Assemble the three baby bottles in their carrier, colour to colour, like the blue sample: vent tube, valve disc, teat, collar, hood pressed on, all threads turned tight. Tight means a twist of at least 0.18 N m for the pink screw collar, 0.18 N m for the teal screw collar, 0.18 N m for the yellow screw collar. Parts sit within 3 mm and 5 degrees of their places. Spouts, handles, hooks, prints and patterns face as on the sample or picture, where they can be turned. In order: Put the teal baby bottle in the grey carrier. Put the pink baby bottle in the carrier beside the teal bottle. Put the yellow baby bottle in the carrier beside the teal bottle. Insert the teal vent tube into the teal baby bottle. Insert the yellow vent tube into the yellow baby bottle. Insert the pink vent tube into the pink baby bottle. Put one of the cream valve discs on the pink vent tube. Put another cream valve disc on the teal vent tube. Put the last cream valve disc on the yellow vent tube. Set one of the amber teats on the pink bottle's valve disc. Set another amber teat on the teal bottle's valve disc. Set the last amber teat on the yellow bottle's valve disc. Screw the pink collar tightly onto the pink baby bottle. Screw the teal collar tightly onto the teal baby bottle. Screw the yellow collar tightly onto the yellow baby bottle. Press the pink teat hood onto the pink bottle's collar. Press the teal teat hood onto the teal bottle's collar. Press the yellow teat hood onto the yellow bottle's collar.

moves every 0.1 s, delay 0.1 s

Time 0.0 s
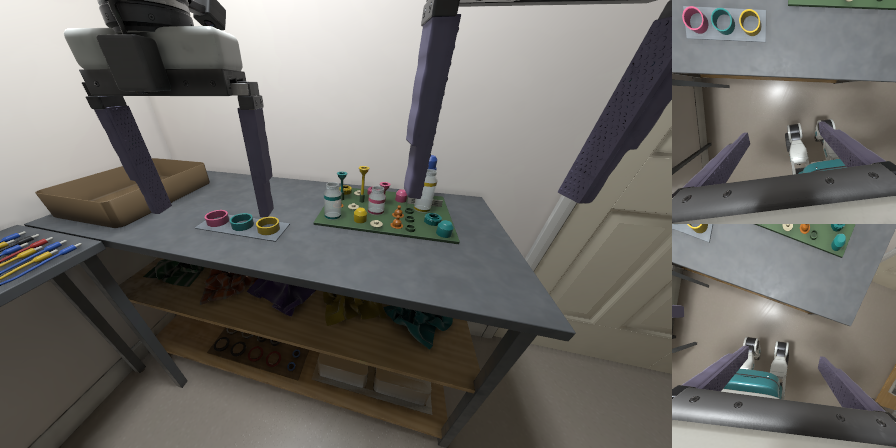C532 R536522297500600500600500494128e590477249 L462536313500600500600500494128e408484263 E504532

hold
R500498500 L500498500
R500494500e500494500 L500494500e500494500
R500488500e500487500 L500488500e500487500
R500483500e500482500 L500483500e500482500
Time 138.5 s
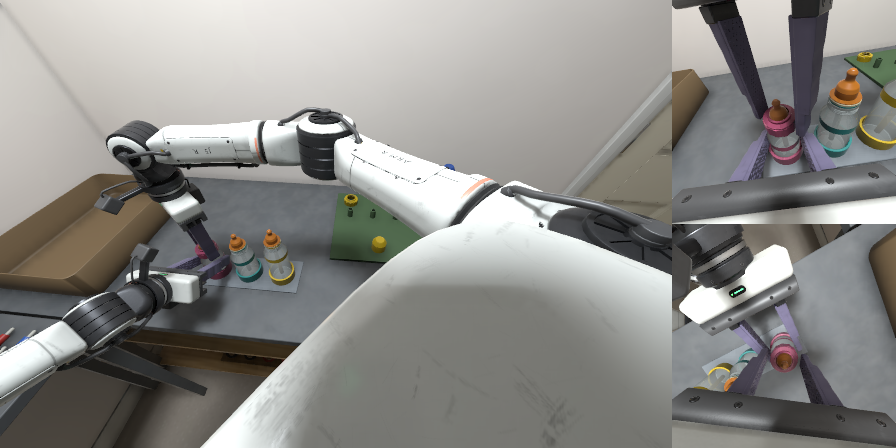C546 R422611335499600500413499549060e497541331 L422622337509557582599500489053e397556215 E453545

R500500500501446500500
R500499500501446500500
R500499500500446500500
R500500500500446499500
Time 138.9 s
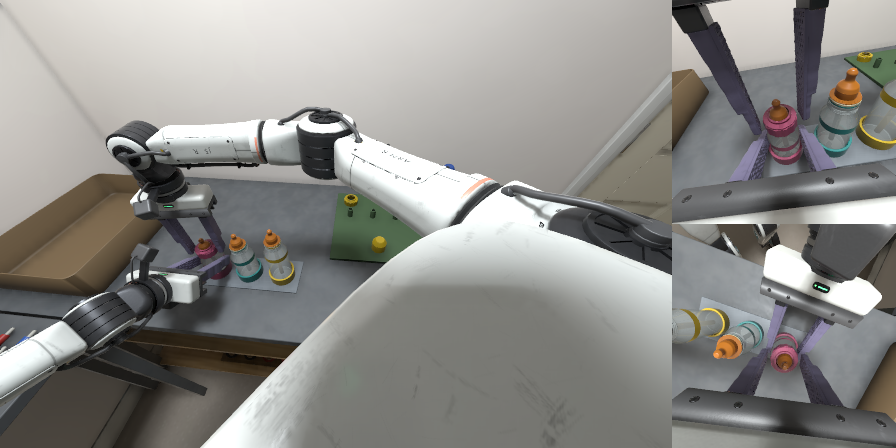C546 R422610335499600501405499470060e497541331 L422622337509557582599500489053e397556215 E453545

R500500500501446500500
R499500500501446500500
R500500500500446500500
R500500500500446500500
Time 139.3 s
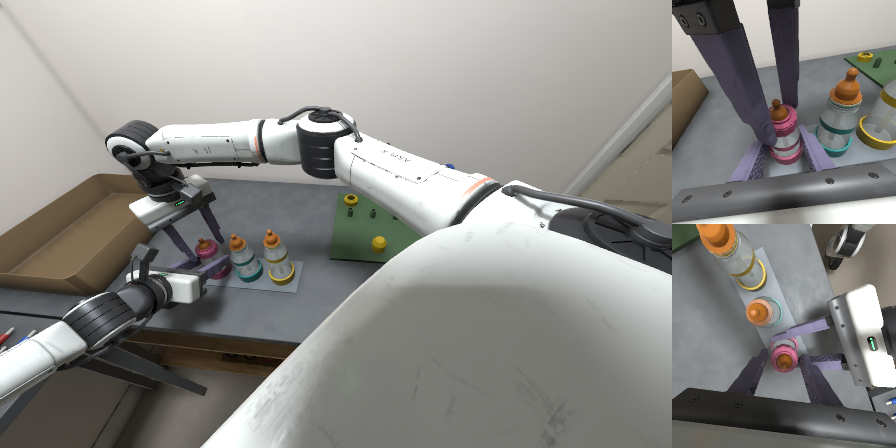C546 R421610335499600501456500410060e497541331 L422622337508557582599500489053e397556215 E453545

R500500500500446500500
R500500500501446499500
R500500500501446499500
R500500500500446500500
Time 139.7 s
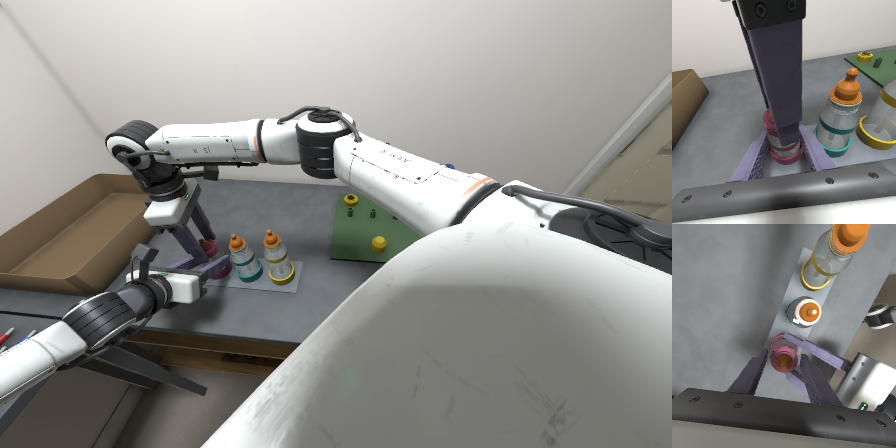C546 R421610335499600501535501406060e497541331 L422622337508557582599500489053e397556215 E453545

R500500500500446500500
R500500500500446500500
R500500500500446500500
R500500500500446500500
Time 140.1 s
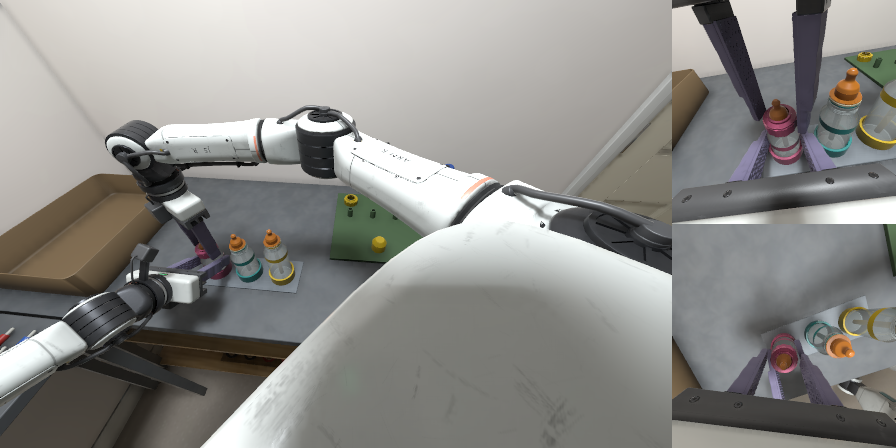C546 R421610335499600500592501462060e497541331 L422622337509557582599500489053e397556215 E453545

R500500500501446499500
R500500500501446499500
R500500500500446500500
R501500500500446500500
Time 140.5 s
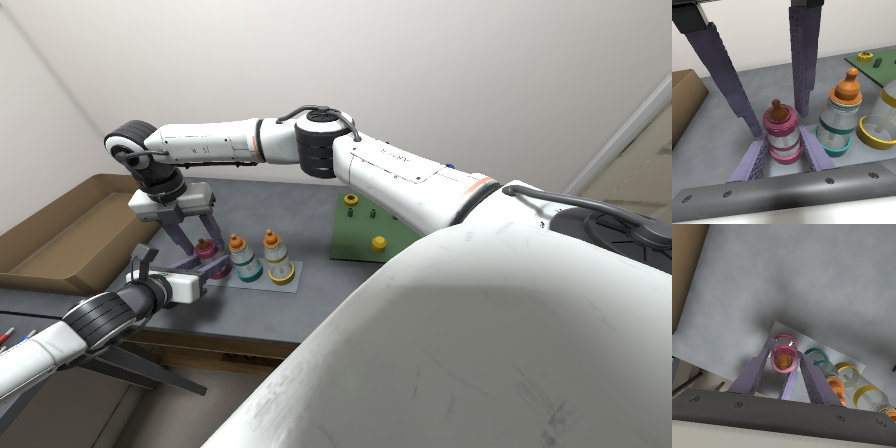C546 R421610335499600500591501541060e497540331 L422622337509557582599500489053e397556215 E453545

R500500500501446500500
R500500500501450500500
R500500500500469500500
R500500500500489500500
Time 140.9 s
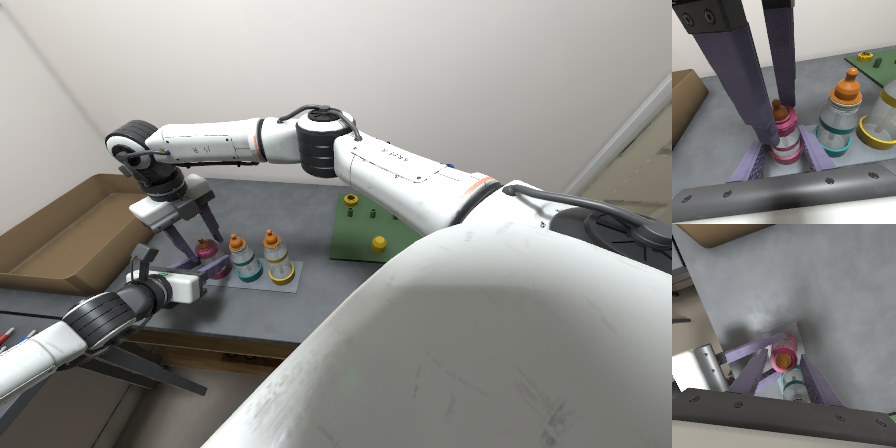C546 R422610335499600500539500592060e498540332 L422622337509557582599500489053e397556215 E453545

hold
hold
R500500500500500500484
hold
hold
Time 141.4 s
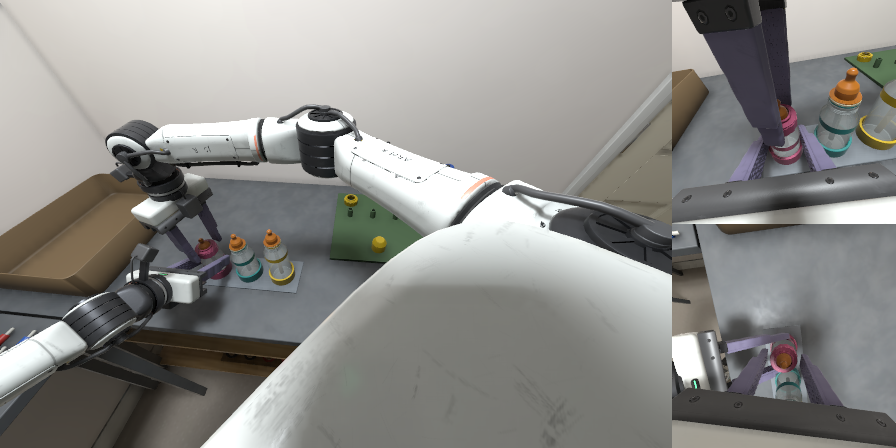C546 R421610335499600500535500594060e497540332 L422622337509557582599500489053e397556215 E453545

hold
hold
hold
R500500500500512500500
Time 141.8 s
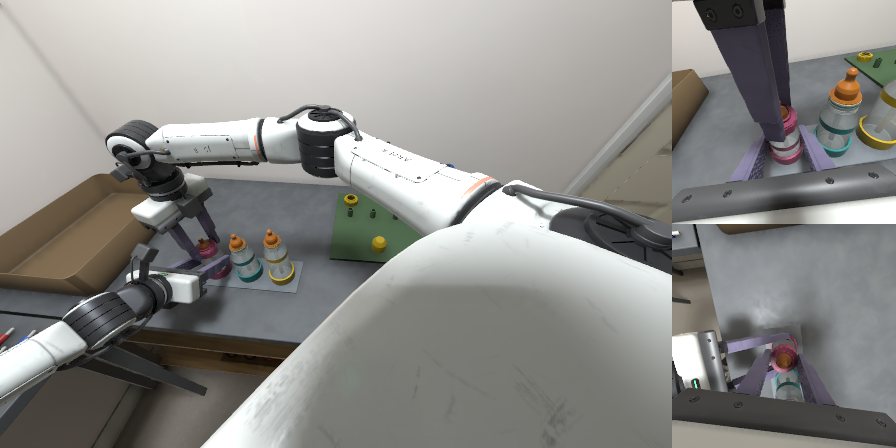C546 R421610335499600500535500594047e497540332 L422622337509557582599500489053e397556215 E453545

R500500500500534500500
R500500500500549500500
R500500500499553500500
R500500500499554500500
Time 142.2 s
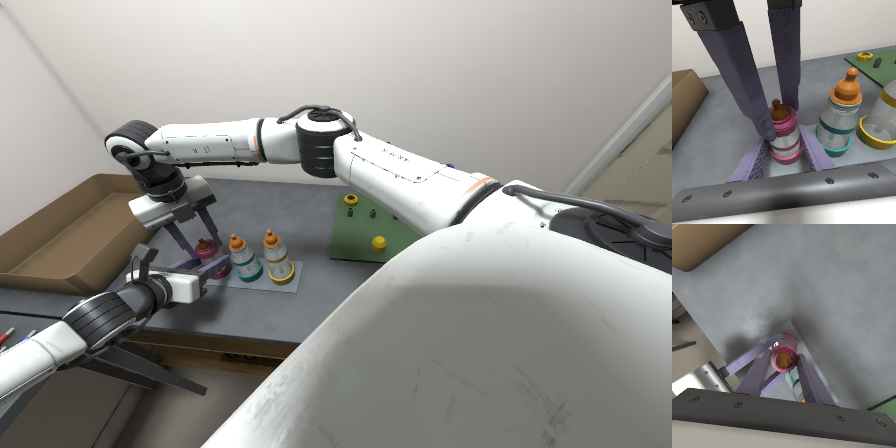C546 R421610335499600501584500555047e497541331 L422622337509557582599500489053e397556215 E453545

R500500500499554500500
R500500500500554501500
R500500500500554501500
R500500500499554501500
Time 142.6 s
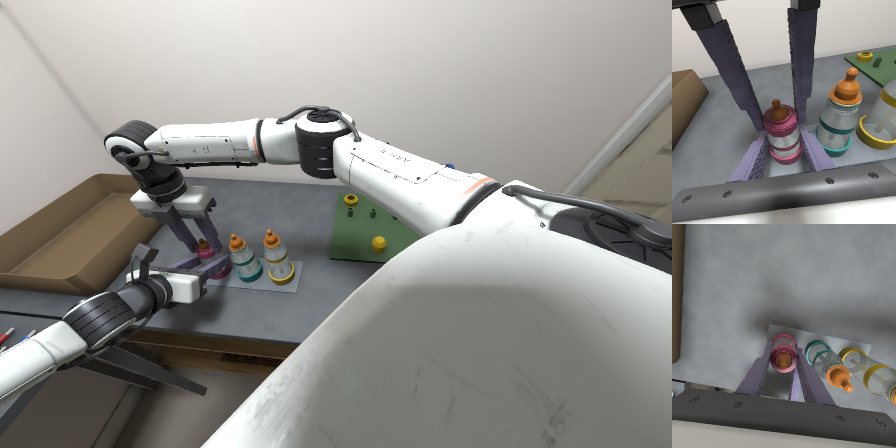C546 R422610335499600501597501477047e497541331 L422622337508557582599501489053e397556215 E453545

R500500500499555501500
R499500500500555501500
R499500500500554500500
R499500500500554501500
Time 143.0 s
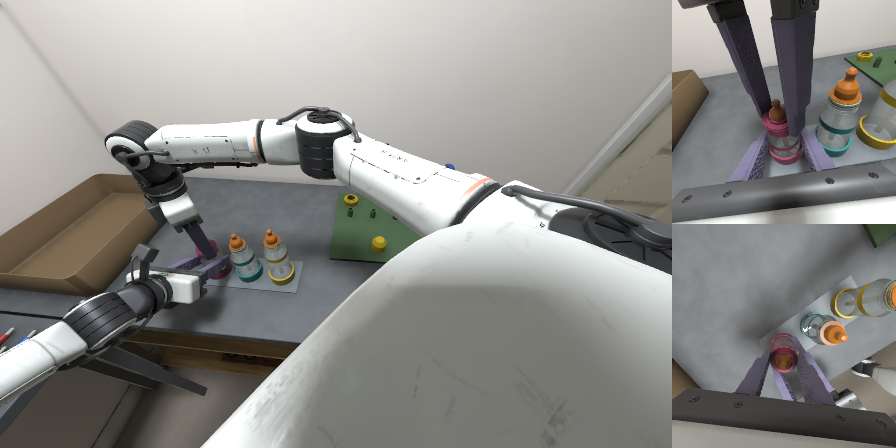C546 R422610335500600500558501418047e497541331 L422622337508557582599501489053e397556215 E453545

R500500500500554501500
R500500500500554501500
R500500500500554500500
R500500500500554500500
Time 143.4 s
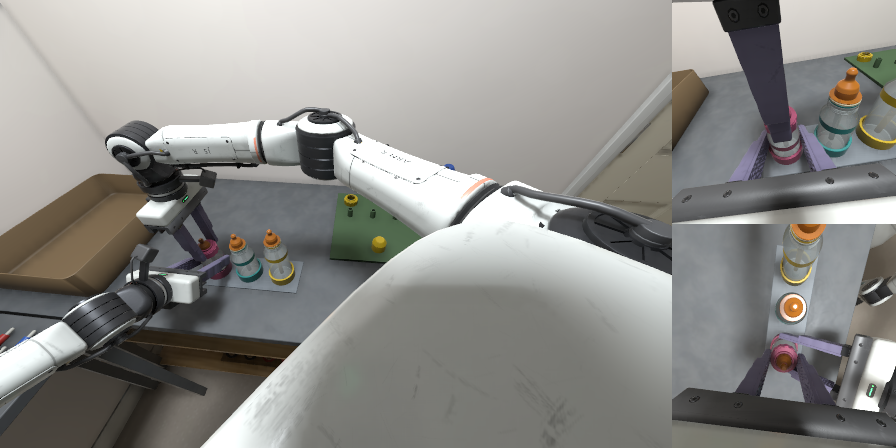C546 R421611335499600500470500404047e497541331 L422622337509557582599500489053e397556214 E453545

R500500500500554500500
R500500500500554501500e500498501
R500500500500554501500
R500500500499554500500
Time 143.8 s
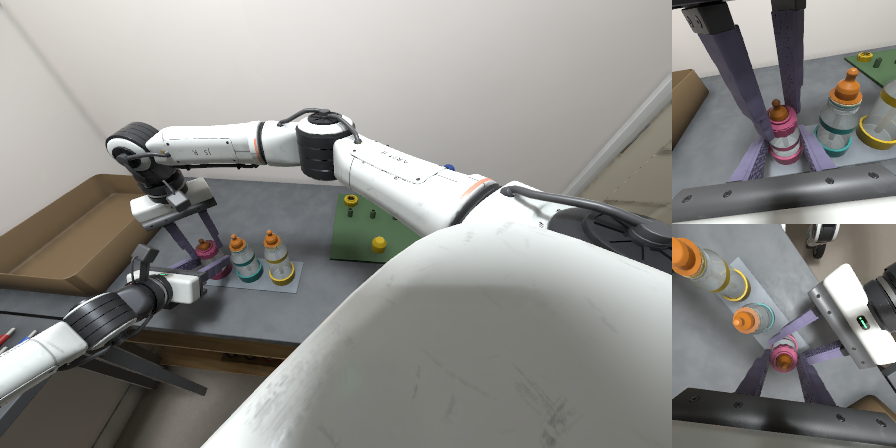C546 R421611335499600501410499456047e497542331 L422623337508557582599500489053e397556215 E453545

R500501500499554500500
R500500500500554500500
R500500500500554501500
R500500500500554501500
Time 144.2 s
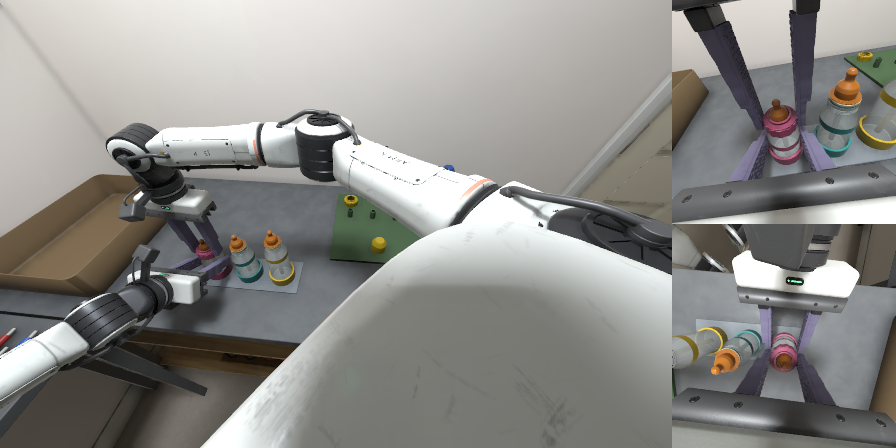C546 R422611335499600501406499535047e497542331 L422623337508557582599501489053e397556215 E453545

R500500500499554501500
R499500500499554501500
R500500500500554500500
R500500500500542500500
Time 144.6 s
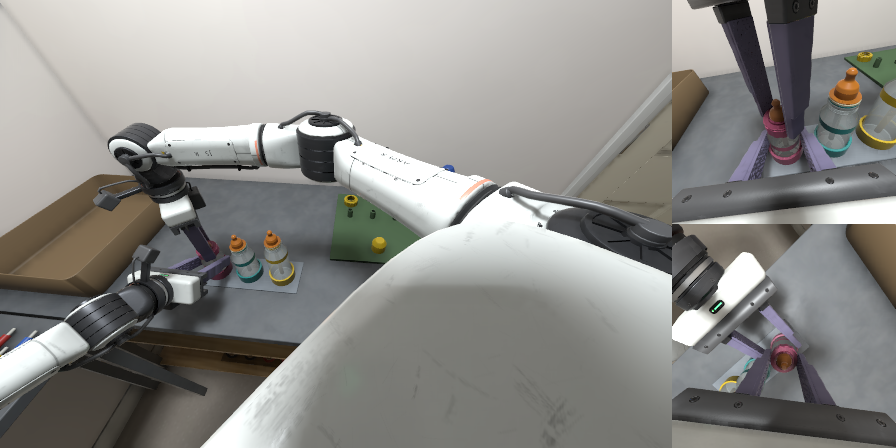C546 R421612335499600500461500592047e497543331 L422623337509557582599500489053e397556214 E453545

R500500500500521500500
hold
hold
R500500500500500500512
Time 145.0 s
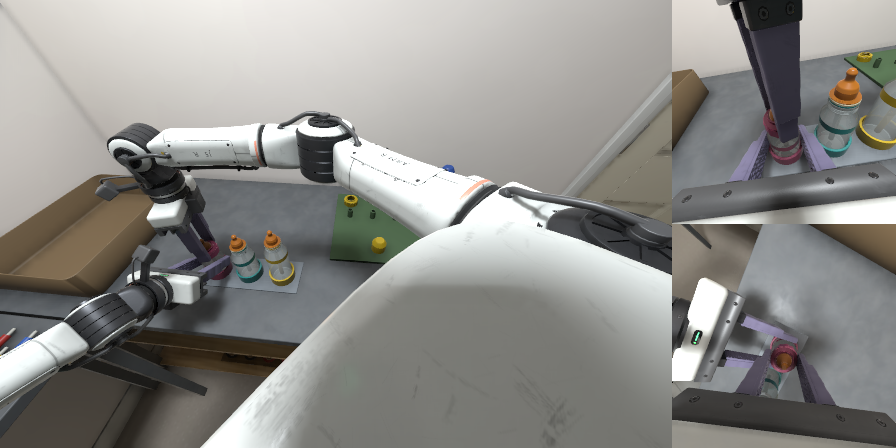C546 R421612335499600500478500598047e497543331 L422623337509557582599500489053e397556215 E453545

hold
hold
hold
hold
hold
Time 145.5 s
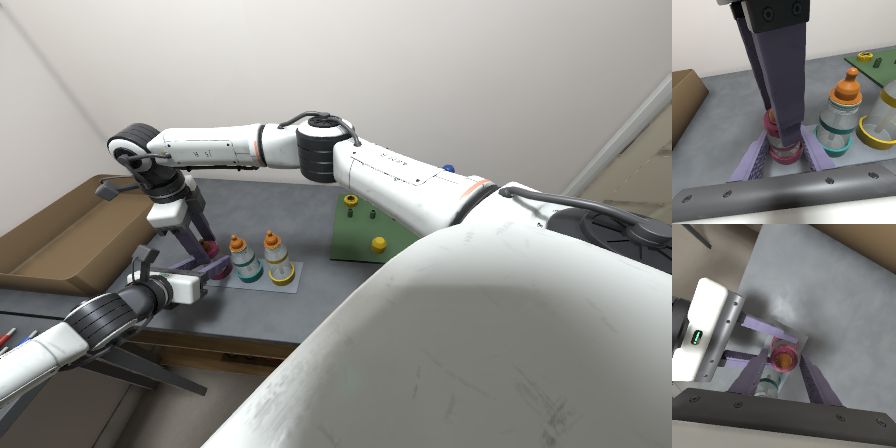C546 R421612335499600500479500598059e497543331 L422623337509557582599500489053e397556215 E453545

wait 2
R500500500501478500500
R500500500501456500500
R500500501500448500500
R500500500500448500500
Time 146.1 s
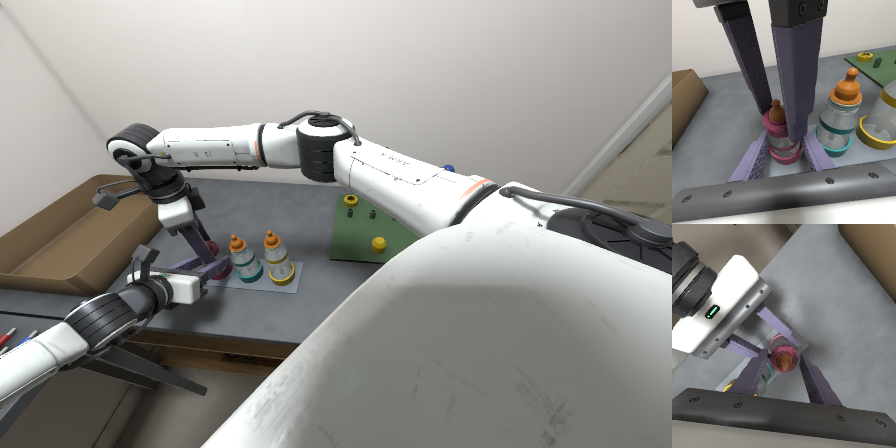C546 R421612335499600501441499580059e497542331 L422623337509557582599500489053e397556215 E453545

R500500500500448500500
R500500500500448500500
R500500500501448500500
R500500500501448500500
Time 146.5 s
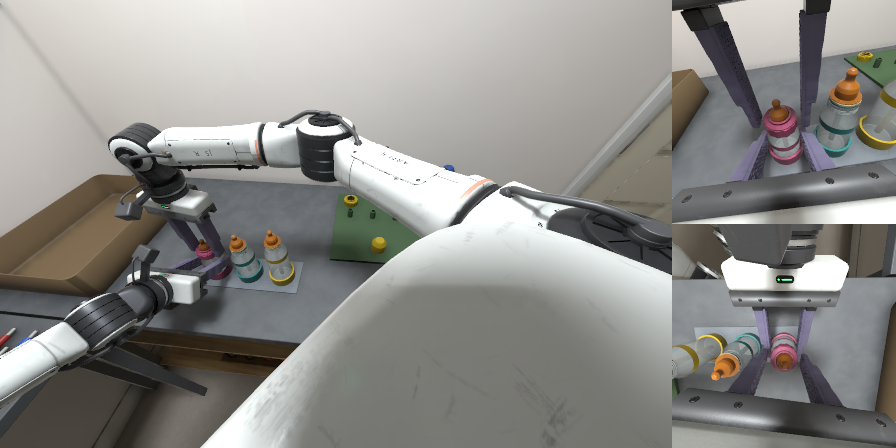C546 R421612335499600500400499505059e497542331 L422623337509557582599500489053e397556215 E453545

R500500500501448500500
R500500500500448500500
R500500500500448499500
R500500500501448500500
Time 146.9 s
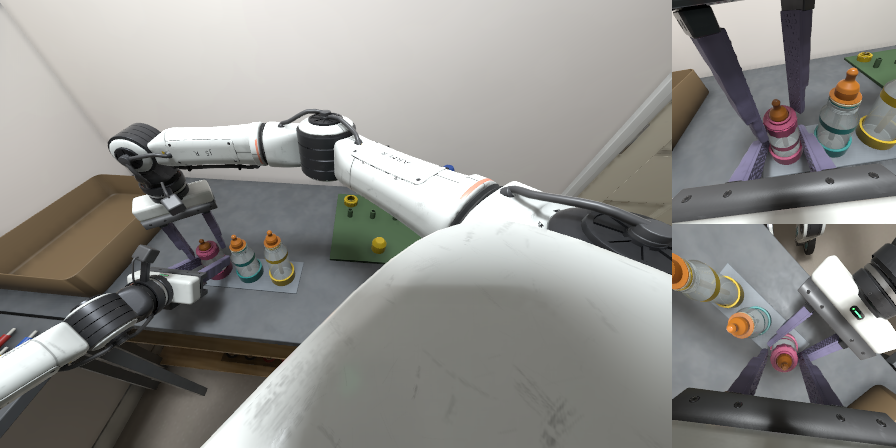C546 R422611335499600500419499441059e497542331 L422623337509557582599500489053e397556215 E453545

R500500500501448500500
R500500501500448500500
R500500500500448500500
R500500499500448500500
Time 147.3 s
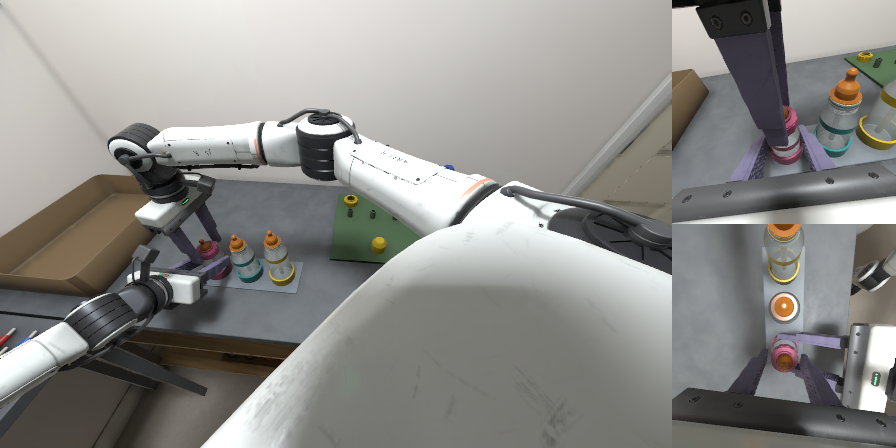C546 R422612335499600500495500400059e497542331 L422623337509557582599500489053e397556215 E453545

R500500500501448499500
R500500500501447500500
R500500500500447500500
R500500500500448499500
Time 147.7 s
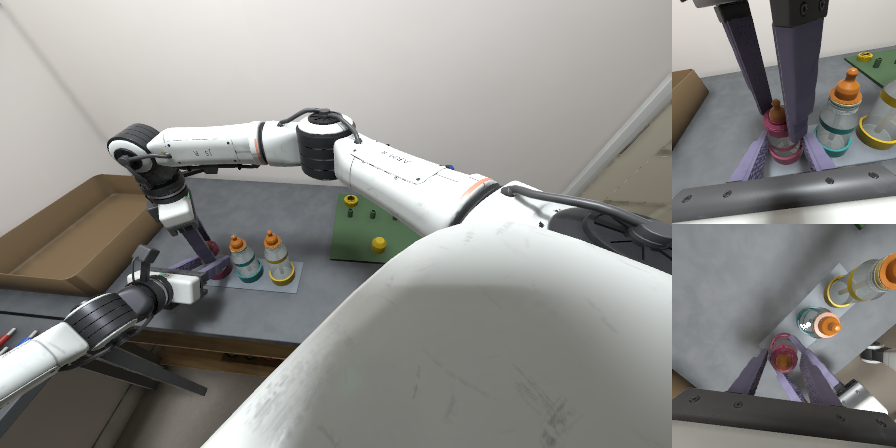C546 R422612335499600501568501426059e497541332 L422623337509557582599500489053e397556215 E453545

R499500500500448499500
R500500500500448500500
R501500500500448500500
R500500500501448500500
